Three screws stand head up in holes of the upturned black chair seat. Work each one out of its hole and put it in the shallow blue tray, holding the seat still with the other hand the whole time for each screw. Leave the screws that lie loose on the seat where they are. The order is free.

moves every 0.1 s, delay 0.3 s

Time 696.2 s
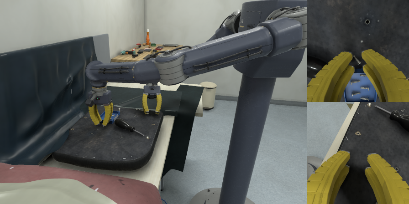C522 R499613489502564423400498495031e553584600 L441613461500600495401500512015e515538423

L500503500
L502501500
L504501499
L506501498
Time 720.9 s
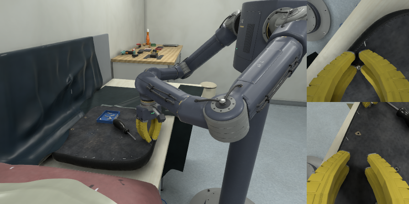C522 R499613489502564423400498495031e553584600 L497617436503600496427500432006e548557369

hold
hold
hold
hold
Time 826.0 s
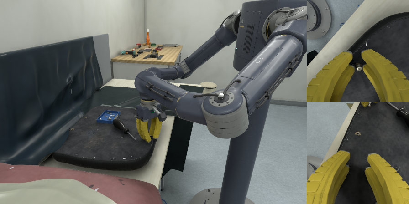C522 R499613489502564423400498495031e552584600 L497616435502600496412500453015e545550368

L493499503500560500500
L493500504500560500500
L494500505500560500500
L495500506501559500500
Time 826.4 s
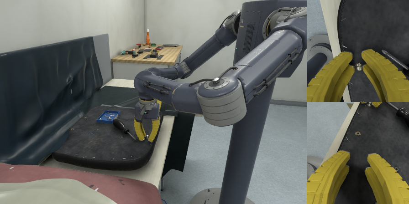C522 R499613489502564423400498495031e552584600 L493616435498600495408500538015e541541367

L497500507501559500500
L499500508500560500500
L501500508500560500500
L502500507500560500500
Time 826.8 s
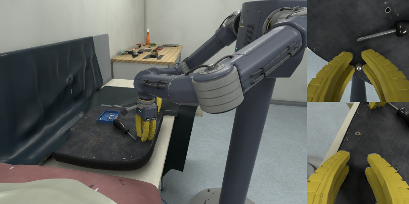C522 R499613489502564423400498495031e552584600 L491616437495600498461500592015e538536367

L503500506500559500500e492480504
L505500505500559499500
L506499504500560499500
L507500503500560499500
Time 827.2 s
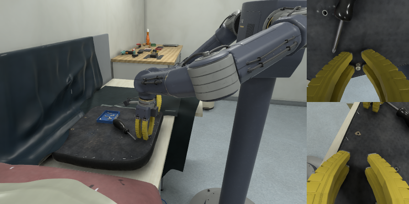C522 R499613489502564423400498495031e552584600 L492616440495600502548500588015e535529368

L507500501500560500500
L507500499500559500500
L507500497500559499500
L506500497500559499500
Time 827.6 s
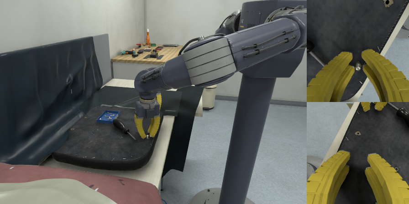C522 R499613489502564423400498495031e552584600 L495616442499600505600500507015e531519371

L504500495500560500500
L504500494500559500500
L503500493500556499500
L501500494500551499485
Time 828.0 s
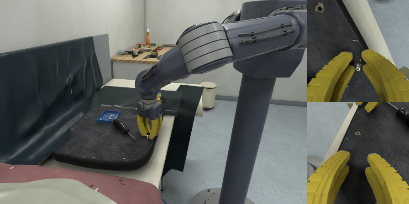C522 R499613489502564423400498495031e552584600 L498616441503600504568500427015e529512373

L500500495499535500500
L500500497499518500500
hold
L499500500
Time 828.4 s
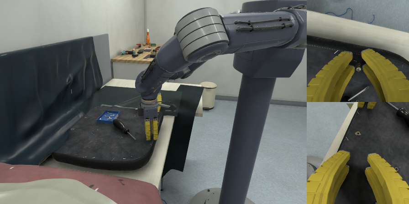C522 R499613489502564423400498495031e552584600 L499616438505600500496500400015e527506376

L499500500500500500500
hold
hold
hold
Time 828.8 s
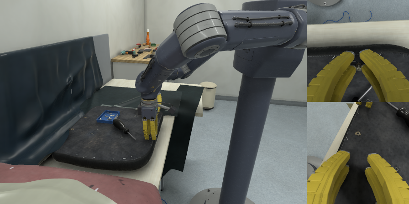C522 R499613489502564423400498495031e552584600 L499616438505600499487500401007e527505376

hold
L499504503500478500500
L499504506500456500500
L497504507501445500500
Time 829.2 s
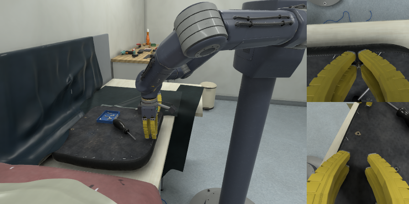C522 R499613489502564423400498495031e552584600 L499615438505600499487500401003e527505376

L496504506501441500500
L494504505501439500500
L493504504501439500500
L493504502501440500500e506517493
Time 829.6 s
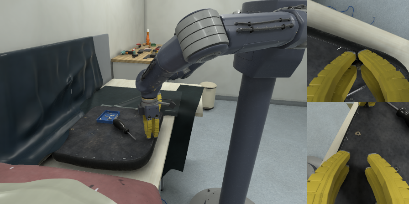C522 R499613489502564423400498495031e552584600 L498615440504600501538500407003e528509374

L493504500501439500500
L493506498501439500500
L493506497501439500500
L494506495500439500500
